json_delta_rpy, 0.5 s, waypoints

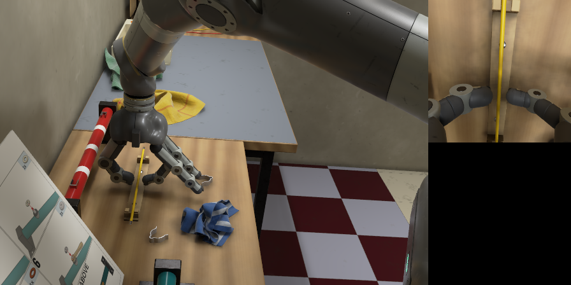R 672 -157 17, 0 0 -100, -90 -44 0, 16, tips 0 -21 158, 30 121 160, 0 18 160, -30 125 157. Base. Camera 235 560 586, 31 -82 -48, -91 -40 9

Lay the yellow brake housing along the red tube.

{"arm": {"position": {"x": -0.3, "y": -0.5, "z": 0.7}, "rotation": {"roll": -0.1, "pitch": -0.1, "yaw": -0.9}, "grip": 0.00, "thumb": {"thumb_x": 0.0, "thumb_y": 8.0, "thumb_z": 0.0}, "index": {"index_x": 0.0, "index_y": 3.7, "index_z": -3.0}, "middle": {"middle_x": 0.0, "middle_y": -9.2, "middle_z": 0.1}, "ring": {"ring_x": 0.0, "ring_y": 0.8, "ring_z": -0.9}}, "base": {"forward": -0.1, "left": 0.0, "turn_left": 0.0}}
